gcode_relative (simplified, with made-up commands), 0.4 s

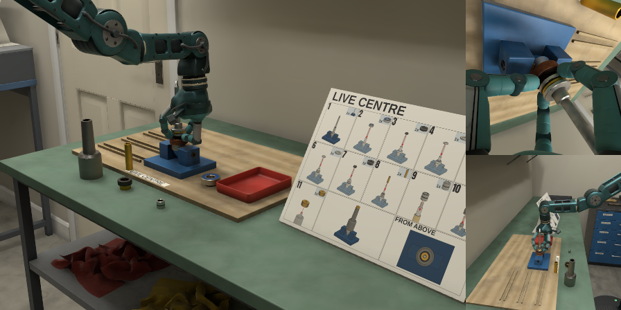R 628 19 100, 18 50 -85, 30 79 53, 32, tips 0 -14 136, 25 15 153, -26 15 154. Camera -484 -966 552, 76 56 -32, 59 -80 -1

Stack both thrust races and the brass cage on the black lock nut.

G91 G1 X-0.2 Y0.0 Z15.1 A0.0 B0.0 C0.0 S17.6
